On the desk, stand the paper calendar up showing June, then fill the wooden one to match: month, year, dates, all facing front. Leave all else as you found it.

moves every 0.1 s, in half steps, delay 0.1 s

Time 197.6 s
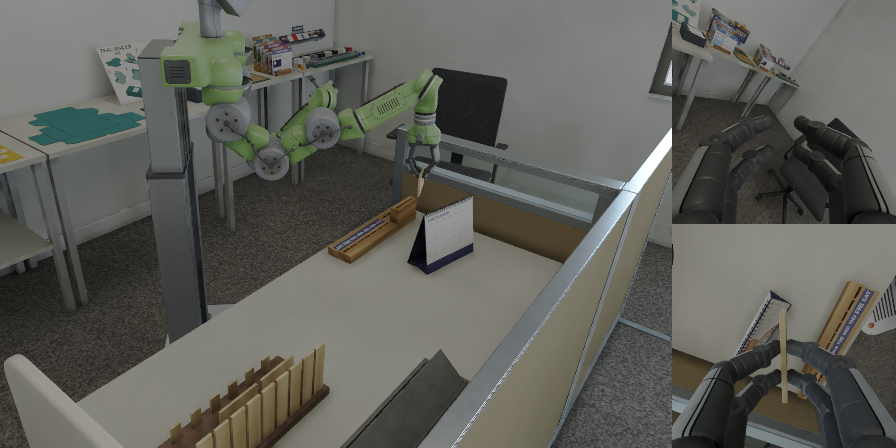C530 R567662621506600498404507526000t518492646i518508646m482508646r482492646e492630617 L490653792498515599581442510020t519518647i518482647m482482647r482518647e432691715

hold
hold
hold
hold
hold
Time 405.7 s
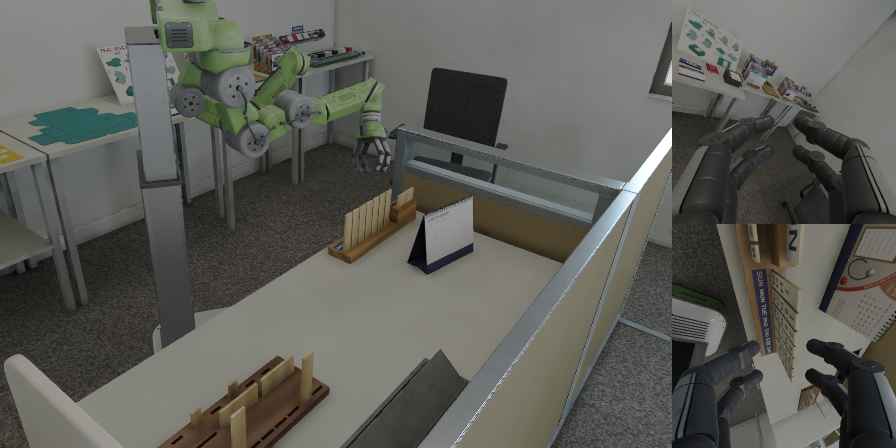C530 R532678661505585448574462445048t518468646i518532647m482532647r482468647e471625644 L452623799477515596577442527020t519518647i518482647m482482647r482518647e411659711

R477494506491502489500
R490498501
R494498497498500500500
R496498498
hold
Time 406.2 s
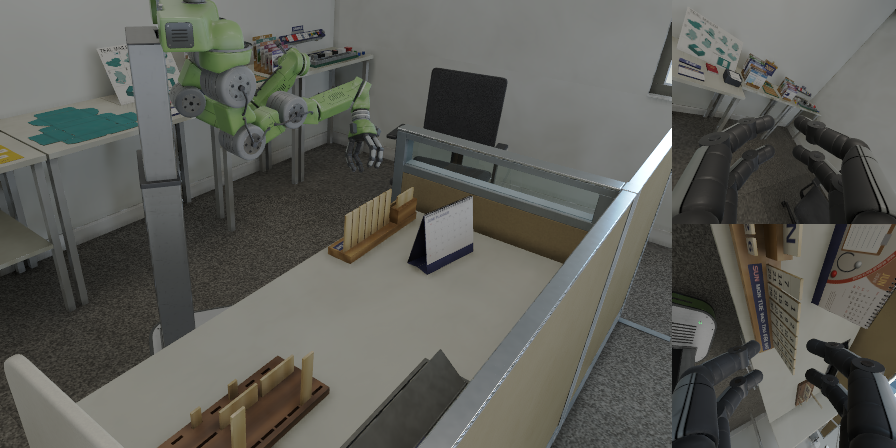C530 R528676663511581443571453448048t518468646i518532647m482532647r482468647e465626645 L452623799477515596577442527020t519518647i518482647m482482647r482518647e411659711

hold
hold
hold
hold
hold
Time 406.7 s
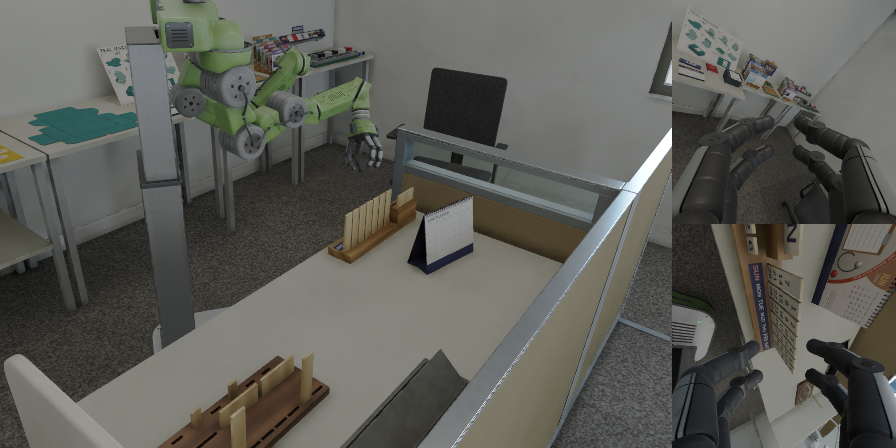C530 R528676663511581443571453448048t518468646i518532647m482532647r482468647e465626645 L452623799477515596577442527020t519518647i518482647m482482647r482518647e411659711

hold
hold
hold
hold
hold
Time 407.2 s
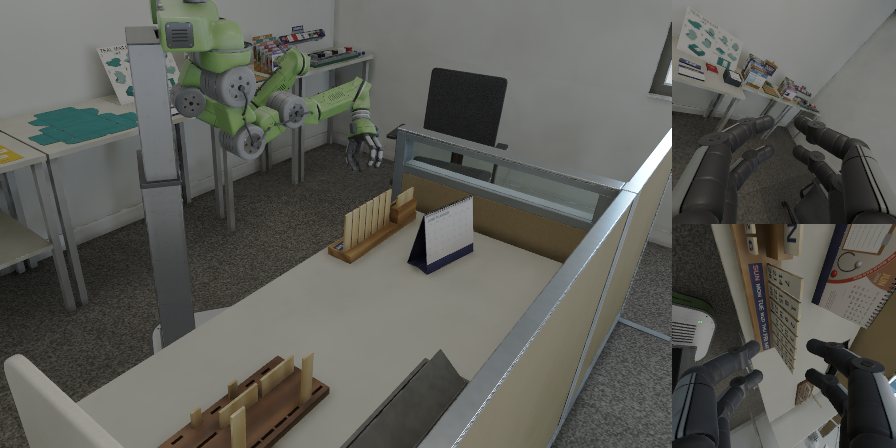C530 R528676663511581443571453448048t518468646i518532647m482532647r482468647e465626645 L452623799477515596577442527020t519518647i518482647m482482647r482518647e411659711

done
